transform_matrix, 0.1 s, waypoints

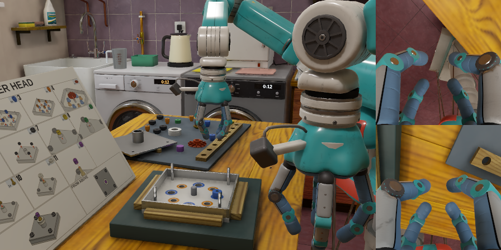R 360 -214 106, 1 0 -100, -84 -54 -1, 30, tips 0 -21 123, 22 0 123, 0 22 123, -22 0 123. L 379 301 146, 1 0 -100, 88 -47 1, 38, tips 0 25 123, 25 0 123, 0 -26 123, -25 0 123. Base. Camera 606 666 383, -20 -94 -27, -98 21 -1
right matrix: 0.542 -0.840 0.005 0.360 -0.840 -0.542 0.004 -0.214 -0.001 -0.006 -1.000 0.106; gripper: 0.030; thumb: 0.000 -0.021 0.123; index: 0.022 0.000 0.123; middle: 0.000 0.022 0.123; ring: -0.022 0.000 0.123
left matrix: 0.468 0.883 0.005 0.379 0.883 -0.468 -0.001 0.301 0.001 0.005 -1.000 0.146; gripper: 0.038; thumb: 0.000 0.025 0.123; index: 0.025 0.000 0.123; middle: 0.000 -0.026 0.123; ring: -0.025 0.000 0.123
base: 0.000 0.000 0.000

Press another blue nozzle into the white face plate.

right matrix: 0.592 -0.806 0.004 0.347 -0.806 -0.592 -0.001 -0.265 0.003 -0.003 -1.000 0.106; index: 0.021 0.000 0.123; ring: -0.021 0.000 0.123
left matrix: 0.478 0.878 0.005 0.379 0.878 -0.478 0.001 0.301 0.003 0.004 -1.000 0.146; gripper: 0.037; index: 0.026 0.000 0.123; ring: -0.026 0.000 0.123
